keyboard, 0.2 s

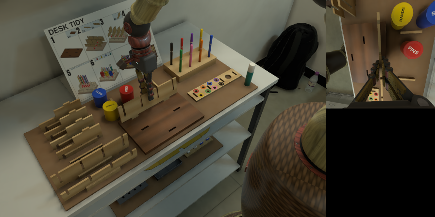R -59 739 746, 9 99 -13, -61 16 78, 5. Base. Camera 1604, -1 74 68, 100 1 0

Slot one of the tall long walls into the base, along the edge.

> d1 f1 i2 j1 x5
